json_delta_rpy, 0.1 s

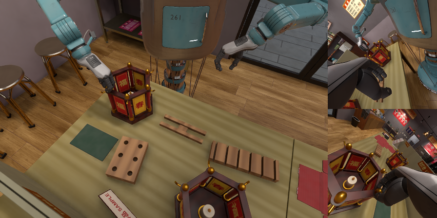R 404 -332 985, 1 0 -100, 68 74 1, 8, tips 16 35 124, 25 60 125, 6 57 124. L 359 142 1033, 0 0 -100, 2 100 0, 30, tips 15 -25 125, 24 -69 125, 7 -69 125. Base. Camera 907 -156 1500, -60 6 -80, 7 100 3

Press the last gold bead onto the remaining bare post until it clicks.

{"right": {"position": {"x": 0.7, "y": 0.6, "z": 2.8}, "grip": 0.08, "thumb": {"thumb_x": 0.0, "thumb_y": -4.6, "thumb_z": 1.0}, "index": {"index_x": 0.5, "index_y": 2.6, "index_z": 0.6}, "middle": {"middle_x": 0.0, "middle_y": 2.6, "middle_z": 0.6}}}
